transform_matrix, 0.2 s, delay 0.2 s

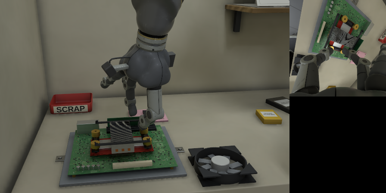R 557 170 123, 26 -13 -96, 86 -43 29, 27, tips 0 -26 176, 30 124 157, 0 24 178, -30 124 157. Base. Camera 202 707 398, 50 -80 -34, -85 -53 0
matrix: 0.446 0.855 0.264 0.557 0.895 -0.426 -0.132 0.170 0.000 0.295 -0.956 0.123; gripper: 0.027; thumb: 0.000 -0.026 0.176; index: 0.030 0.124 0.157; middle: 0.000 0.024 0.178; ring: -0.030 0.124 0.157
base: 0.000 0.000 0.000

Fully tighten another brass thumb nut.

matrix: 0.142 0.946 0.292 0.540 0.990 -0.136 -0.043 0.155 -0.001 0.295 -0.955 0.108
